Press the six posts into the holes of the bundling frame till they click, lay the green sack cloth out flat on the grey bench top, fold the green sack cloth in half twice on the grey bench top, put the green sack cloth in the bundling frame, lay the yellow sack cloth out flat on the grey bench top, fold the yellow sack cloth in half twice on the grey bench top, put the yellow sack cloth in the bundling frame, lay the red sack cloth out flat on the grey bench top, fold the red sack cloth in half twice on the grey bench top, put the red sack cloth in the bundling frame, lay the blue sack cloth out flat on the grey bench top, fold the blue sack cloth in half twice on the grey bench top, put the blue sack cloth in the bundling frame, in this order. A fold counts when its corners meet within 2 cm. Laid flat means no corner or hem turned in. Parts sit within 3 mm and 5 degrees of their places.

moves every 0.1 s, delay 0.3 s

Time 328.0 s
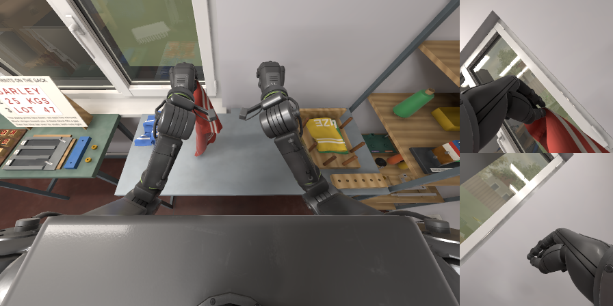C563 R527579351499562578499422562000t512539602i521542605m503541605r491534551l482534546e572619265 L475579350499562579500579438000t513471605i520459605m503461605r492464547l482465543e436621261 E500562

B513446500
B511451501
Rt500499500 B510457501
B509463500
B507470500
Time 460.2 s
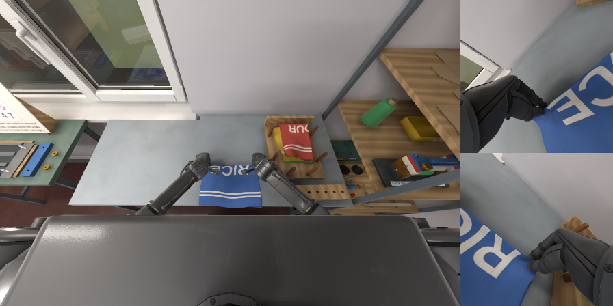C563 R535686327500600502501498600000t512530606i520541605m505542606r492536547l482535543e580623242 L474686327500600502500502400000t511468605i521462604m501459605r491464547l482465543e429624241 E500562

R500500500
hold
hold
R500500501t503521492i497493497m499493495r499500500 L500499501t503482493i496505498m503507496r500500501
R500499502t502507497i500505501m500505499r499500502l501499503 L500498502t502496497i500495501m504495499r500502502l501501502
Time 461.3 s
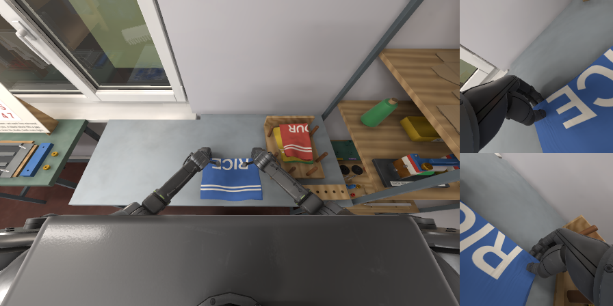C563 R535688334500600500501500600030t512518605i520560607m506559605r491535552l482533548e576622251 L474688335500600500500500400030t513482605i521441606m506437606r492467552l482466547e433624251 E500562

R500486504 L500486503l500500501
R499475502r500500501 L501474503l500500501
R495468494500497500500r500499501 L507467501501503500500
R490468486500494500500e515496496 L514468498501506500500l501500501
R489478483500488500500 L515478497500512500500
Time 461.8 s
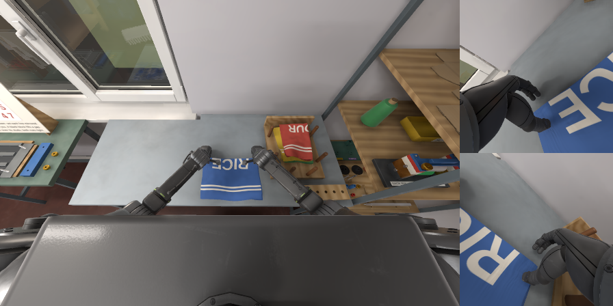C563 R535686336500600500501500600046t512510605i520569605m505568605r491535555l482533550e576622252 L474687336500600500500500400046t513490605i520431606m506431605r492467555l482467548e433623252 E500562

R490488484500482500500 L513488497500518500500
R489496483499478500500 L510496497500522500500
R487499480499476500500 L510499497500524500500l500501501e481489515
R485500476500476501500 L511499497500524500500
R484501473500475501500 L512500496500525500500
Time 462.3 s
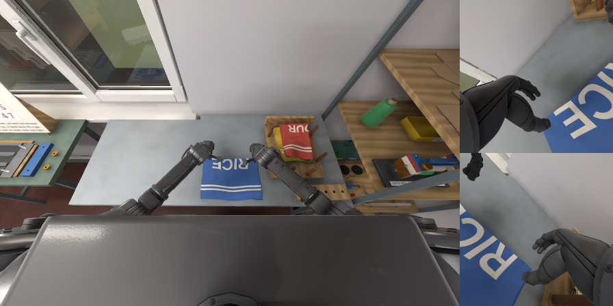C563 R531676331501600501486500599046t512510605i520569605m505568605r492534556l482533550e584620251 L479676336500600500485500401046t513490605i520431606m506431605r492466555l482467549e429622254 E500562

R484501472500476501500 L514500495500525500500
R484502472499476500500 L515501495500524499500
R483501473499476500500 L515501495499524499500
R483501474499476500500 L516501495499524499500
R483501473500475501500 L516501495500525500500
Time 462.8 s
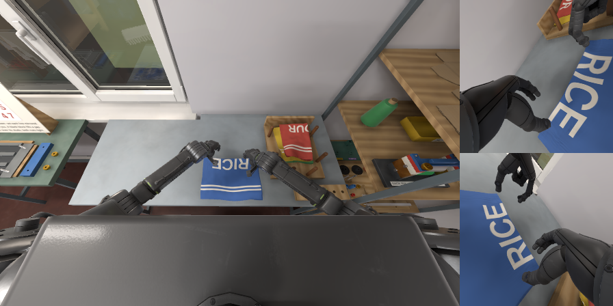C563 R525676321500600501453500588046t512510605i520569605m505568605r492534556l482533550e591616251 L484676335499600501451500413046t513490605i520431606m506431605r492467555l482467550e423617261 E500562

R484501473500476501500 L516501495500525500500
R484501473500476501500 L516501495500524500500
R484501473499476500500 L516500496500524500500
R483501473499475500500 L516500496500524500500
R483501473499475500500 L516500496500524500500
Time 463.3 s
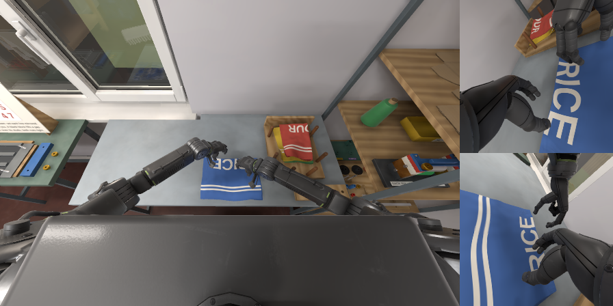C563 R518676310500600500426500567046t512510605i520569605m505568605r492534556l482533550e595613254 L491677333499600501424500435046t513490605i520431606m506431605r492467555l482467550e422612269 E500562

R483501473500476500500 L515500496499524499500
R484501473500476500500 L513500496499524499500
R485501476500476501500 L511501496500524500500
R487501479499476501500 L510501496500524500500
R489503482499477500500 L511503496500523500500
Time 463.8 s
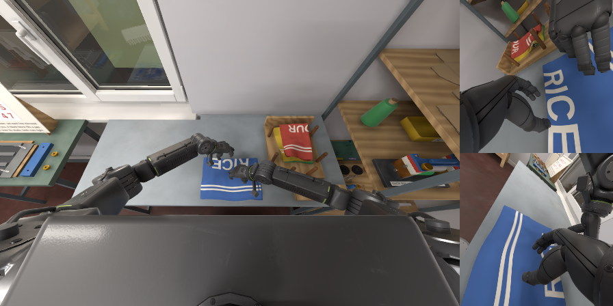C563 R512677300500600500408500540046t512510605i520569605m505568605r492534556l482533550e596611259 L497677331500600501408500462046t513490605i520431606m506431605r492467555l482467550e424609276 E500562

R490506483499479500500 L512506497500521500500
R490518483500486500500 L513517496500514500500
R490529484 L512528496
R493533488 L508532496
R496529493500499500500 L504528497
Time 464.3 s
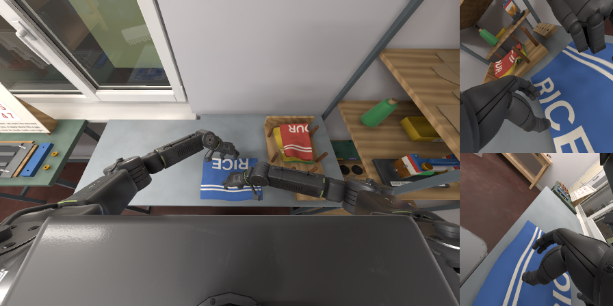C563 R506679291500600500400500505046t512510605i520569605m505568605r492534556l482533550e593608267 L502679330500600500400500497046t513490605i520431606m506431605r492467555l482467550e434607282 E500562

R499519497 L501518498
hold
hold
hold
hold
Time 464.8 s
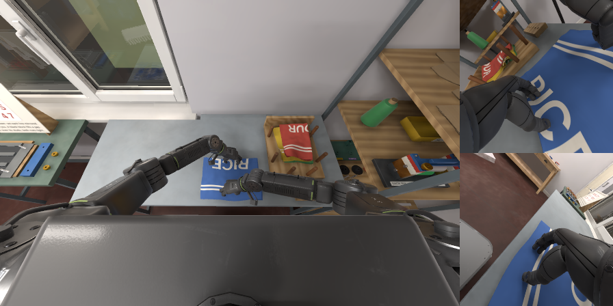C563 R504690288500600500400500501046t513510605i520568605m505568605r492534556l482533550e588612266 L505690330500600500400500501046t513490605i520432606m506431605r492467555l482467550e442610281 E500562

Rt500505500i500495500m500495500 Lt500495500i500505500m500505501
L499502500m500505500
Rm500495500 Lm500505500
Ri500495500m500495500 Lt500495500i500506500m500505500
Ri500495500m500495500 Li500506500m500505500
Rt500501500i500495500m500495500 Lt500495500i500506500m500505500
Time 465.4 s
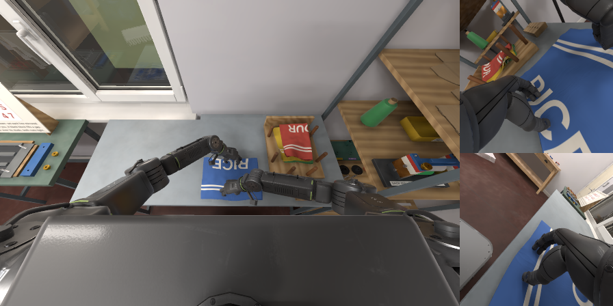C563 R504690288500600500400500501042t512511605i520566605m505565605r492534556l482533550e588612267 L505690330500600501400500501041t512488605i520434606m506435605r492467555l482467550e443610282 E500562

Rt500500499i500495500m500495500 Lt500495500i499507500m500505500
Ri500495500m500495500 Lt500495500i499507500m500505500
Ri500495500m500495500 Lt500494500i500507500m500505500
Ri500495500m500495500 Lt500493500i500508500m500505500
Ri500495500m500495500 Lt500493499i500508499m500505500
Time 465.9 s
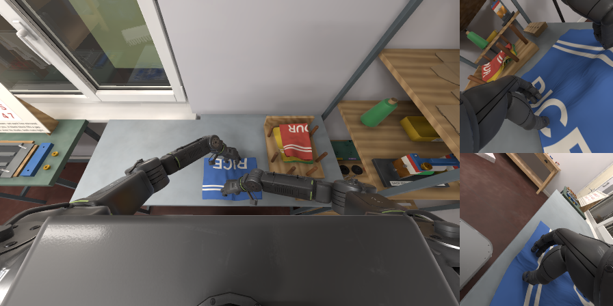C563 R504690288500600500400500501036t512510604i520560605m506558605r492534556l482533550e588612267 L505690330500600501400500501032t512485605i520440606m506441605r492467555l482467550e443610282 E500562

Rt500500501i499495500m500495500 Lt500493499i500509499m500506500
Ri499495500m500495500 Lt500493499i500508499m500506500
Ri500495500m500495500 Lt500495500i500507500m500506500
Ri500495500m500494500 Lt500495500i499506500m500506500
Ri500494500m500494500 Lt500494500i499507499m500506499
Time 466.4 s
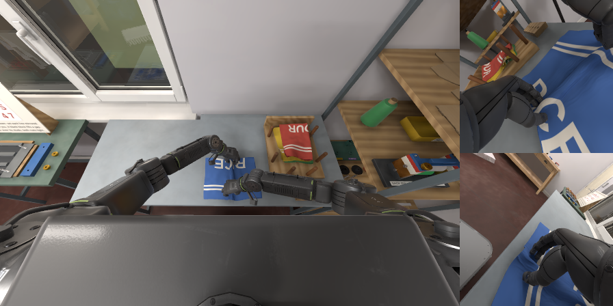C563 R503690288499600500400499501030t512511604i520554605m506552605r492534556l482533550e588612267 L505690330500600501400500501017t512478605i520449606m506448605r492467555l482467550e443610282 E500562

Ri500494500m500494500 Lt500493499i499502499m499507499
Ri500494500m500494500 Lt501492498i499506498m499505498
Ri500494500m500494500 Lt501485495i498508497m499508496r500499498l500499498
Ri500494499m500495500 Lt502478493i497511496m499510495r500500497l501500498
Rt501511499i499497499m499497498 Lt502478493i497510496l501500498
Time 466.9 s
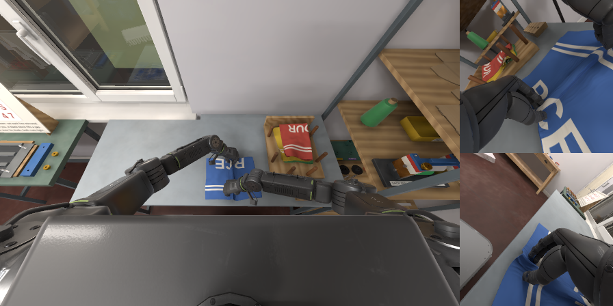C563 R503690288500600500400500501021t512511605i520545606m506544606r492534556l482533550e588612267 L505689330500600501400500501008t512476605i520455606m506454606r492467555l482467550e443610282 E500562

Rt501518497i498495498m499495497r500500498l500500498 Lm499510495r500500498l501500498
Rt502525495i497493497m499493495 Lr500500498
Rt502522495i498493497m499493496r500500497l501500498 Lr500500498l500500498
Ri498493497m499493497l501500498 L500502499r500500498l500500498
R501502499t502519495r500500498 L501502498r500500498
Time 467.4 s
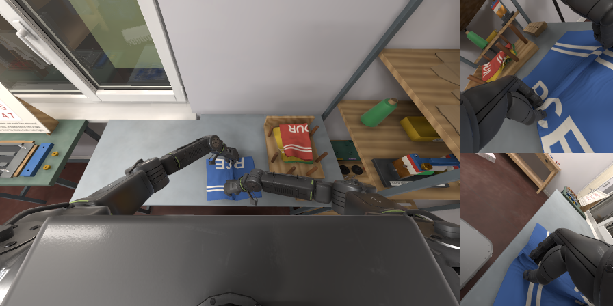C563 R504690288500600500400500501010t512516604i519539604m505537604r492534555l482533549e588612267 L505690330500600501400500501004t513473605i519458605m506455606r492466552l483467548e443610282 E500562

R502502499t502520495r500500498l500500498 L502502498i498509496r500500498l500499498
R503502499r500500498l500500498 L503502498r500499498
R503502499t502520495r500500498 L503502499
R504502499r500500498l500501498 L503502499l500499499
R505502498t502520494r500501498 L503502499r500499499
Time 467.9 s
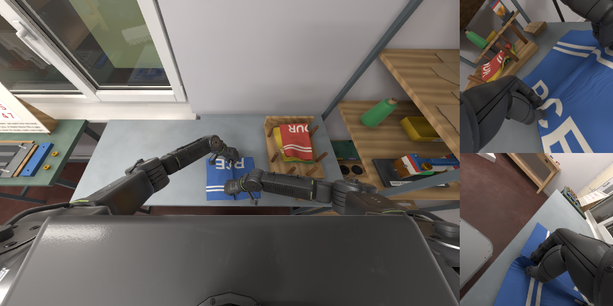C563 R504690288500600500400500501003t513520604i518535603m505536604r492534551l482533546e589612266 L506690330500600501400500501004t513473605i519459605m506455605r492467549l482466544e443610282 E500562

R505503498 L504502499l500499499
R505502498r500501499l500501499 L504502499
R505502499r500501499 L504502499r499499499
R505502499 L504502499
R505502499r500501499
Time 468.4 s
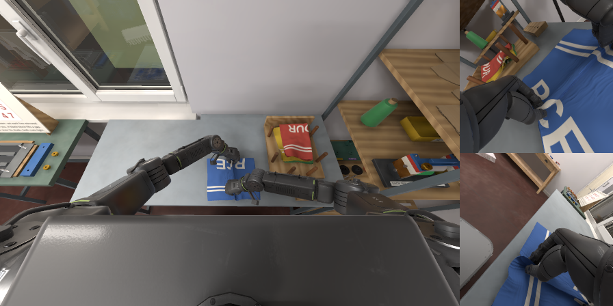C563 R505690288500600500400500501002t513522604i518536603m505536604r492534549l482534544e589611266 L507690330500600501400500501003t514473605i518460605m506455605r492465548l482465543e444610282 E500562

R505502498 L503502499
R505502498i498494497 L503502499
R505502498 L504502499
R505502499 L504502499
Ri497495498
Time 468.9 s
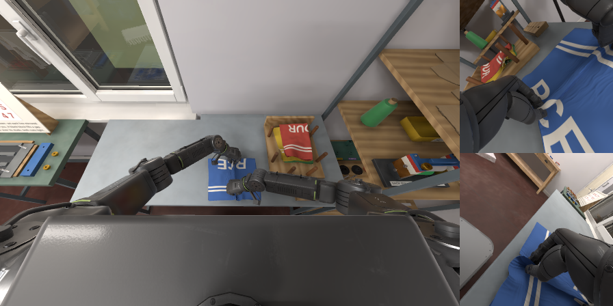C563 R507690288500600500400500501002t513522604i518536603m505536604r492535547l482535543e591611266 L508690330500600500400500501003t515473605i518460605m506455605r491464547l482465543e446610282 E500562

L502502499
Rt501520494
Ri499494497
hold
Lm498509496
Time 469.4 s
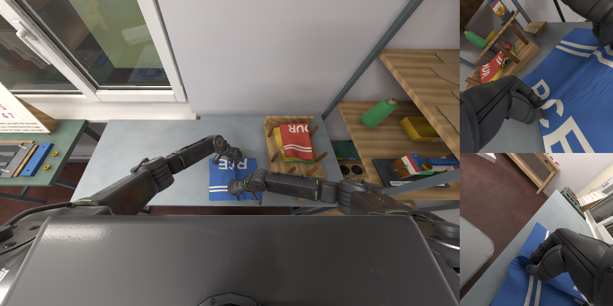C563 R508690288500600500400500501002t513522604i517536603m505536604r492536547l482535543e591610266 L510690330500600500400500501002t515473605i518460605m506456605r491464547l482465543e447610282 E500562

hold
hold
Lt500480492
R502500499 L500500499
R502491499 L499490500
R501478499 L497478500500500499500
